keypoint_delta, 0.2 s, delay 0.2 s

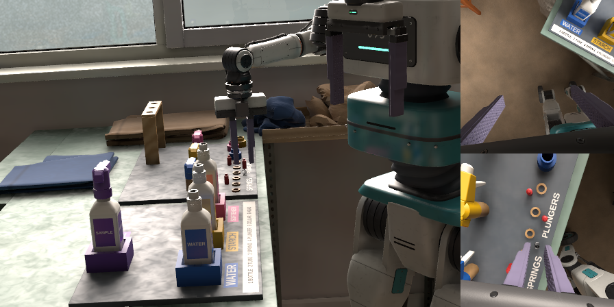R 1 552 1895, 0 100 0, 100 0 10, 27. L 209 277 1241, 0 100 0, -57 0 82, 128. Base. Camera 610, -2 27 96, 100 6 0

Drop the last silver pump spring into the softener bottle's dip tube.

R500510499500499501500499501 L500500500 B500500500
